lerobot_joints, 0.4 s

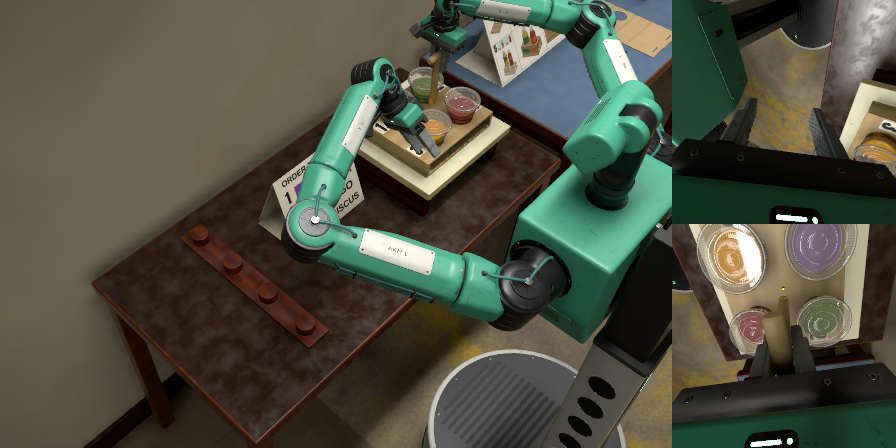R joints 105 39 -86 87 -80 104 -42, 636 -233 335, 0 0 -100, 100 1 0, 17. L joints 106 34 -83 101 -36 96 157, 436 71 388, -55 -27 -79, 84 -23 -50, 59. Torso joints 610. Base. Camera -230 1053 1526, 44 -46 -77, -72 -69 0
{"right_j1.pos": 104.5, "right_j2.pos": 39.4, "right_j3.pos": -85.7, "right_j4.pos": 86.7, "right_j5.pos": -79.6, "right_j6.pos": 104.2, "right_j7.pos": -41.7, "right_grip.pos": 16, "left_j1.pos": 106.4, "left_j2.pos": 34.1, "left_j3.pos": -83.5, "left_j4.pos": 100.7, "left_j5.pos": -35.9, "left_j6.pos": 96.5, "left_j7.pos": 156.7, "left_grip.pos": 54, "t1.pos": 610.3, "forward.pos": 0.0, "left.pos": 0.0, "turn_left.pos": 0.0}

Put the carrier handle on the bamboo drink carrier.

{"right_j1.pos": 103.1, "right_j2.pos": 39.0, "right_j3.pos": -86.1, "right_j4.pos": 87.5, "right_j5.pos": -80.5, "right_j6.pos": 102.7, "right_j7.pos": -40.8, "right_grip.pos": 8, "left_j1.pos": 106.4, "left_j2.pos": 34.2, "left_j3.pos": -83.5, "left_j4.pos": 100.7, "left_j5.pos": -35.9, "left_j6.pos": 96.5, "left_j7.pos": 156.7, "left_grip.pos": 54, "t1.pos": 610.3, "forward.pos": 0.0, "left.pos": 0.0, "turn_left.pos": 0.0}
